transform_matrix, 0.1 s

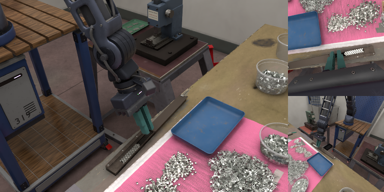R 899 -22 796, 37 3 -93, 8 -100 0, 9. Camera 1241 -393 1309, -53 57 -63, 75 66 -4
matrix: 0.924 0.079 0.375 0.899 0.075 -0.997 0.027 -0.022 0.376 0.003 -0.927 0.796; gripper: 0.009

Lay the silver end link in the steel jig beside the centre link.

matrix: 0.926 0.092 0.367 0.895 0.086 -0.996 0.034 -0.029 0.369 0.000 -0.930 0.785; gripper: 0.008
